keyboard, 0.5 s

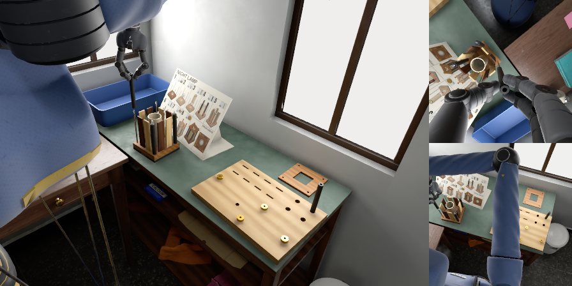R -301 488 1179, -8 100 1, -99 -8 -6, 3, tips 0 -11 176, 15 14 177, -15 15 178. Camera 1611, 3 56 83, 100 -5 0

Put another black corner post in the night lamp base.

> f9 s2 x3 thumb 0 -1 0 middle 0 -1 -1
